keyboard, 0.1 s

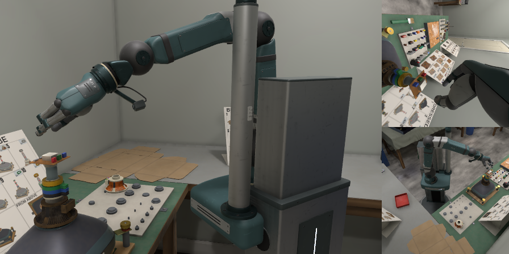R -291 131 603, -75 64 17, -24 -2 -97, 17, tips 15 25 124, 15 69 125, 6 44 74. Base. Camera 473, 0 21 98, 100 0 0

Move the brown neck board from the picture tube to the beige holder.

> f11 l1
